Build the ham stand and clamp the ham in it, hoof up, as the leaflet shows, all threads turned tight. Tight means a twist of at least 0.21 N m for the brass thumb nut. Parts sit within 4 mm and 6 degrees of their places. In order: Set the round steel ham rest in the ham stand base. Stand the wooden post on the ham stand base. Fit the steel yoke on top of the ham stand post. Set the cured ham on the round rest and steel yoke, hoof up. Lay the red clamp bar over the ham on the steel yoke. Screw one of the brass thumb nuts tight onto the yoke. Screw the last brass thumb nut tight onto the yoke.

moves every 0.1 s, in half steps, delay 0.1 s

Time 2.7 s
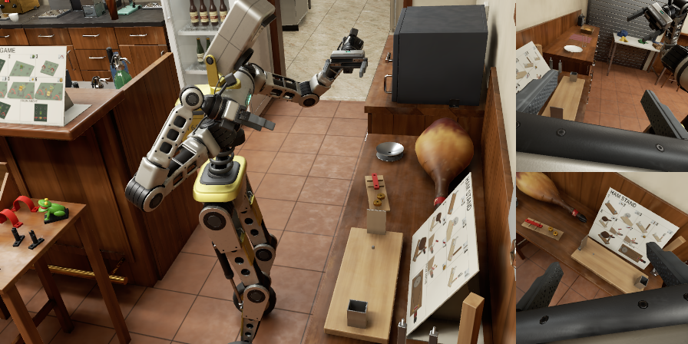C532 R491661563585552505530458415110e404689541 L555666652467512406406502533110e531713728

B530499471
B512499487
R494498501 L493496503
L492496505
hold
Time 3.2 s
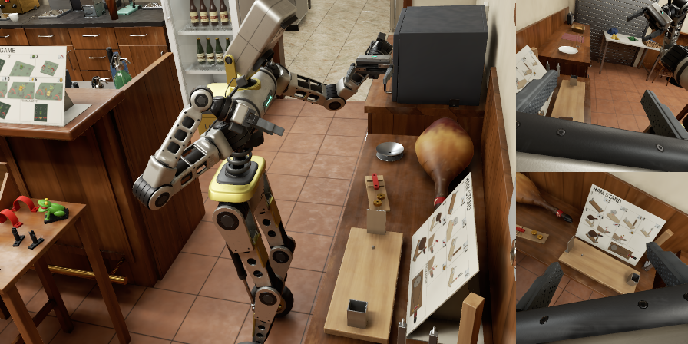C532 R496661557585552497523458412110e407689542 L568666640459512410409502542110e551713717

hold
hold
hold
hold
hold
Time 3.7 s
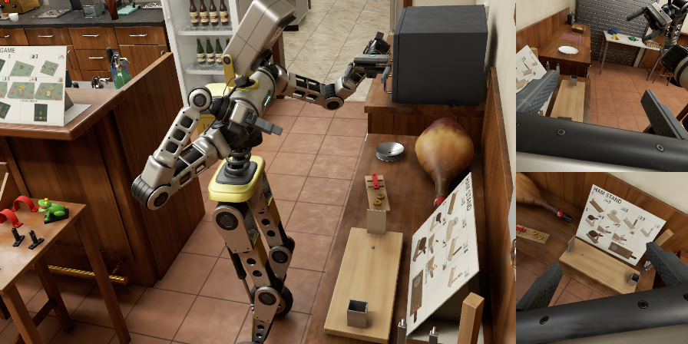C532 R496661557585552497523458412110e407689542 L567666640459512410409502541110e550713718

hold
L500498500500498504500
L501498498499498513500
L502496497495496523500
L505494496493494533500
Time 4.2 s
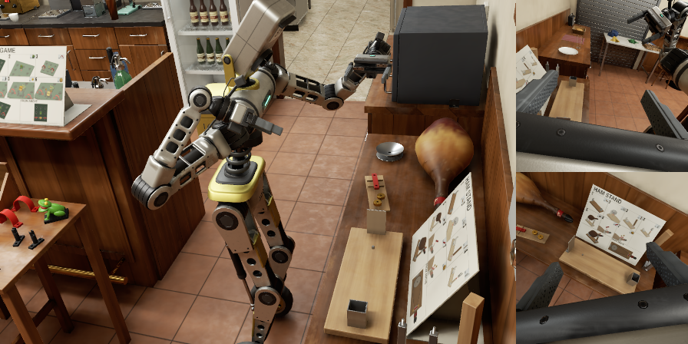C532 R496661557585552497523458412110e407689542 L568666640459510409409498541110e549713718

L507494500491492544500
L511492502490492553500
L514492504490494562500
L519492507488496572500
L528494513485496580500
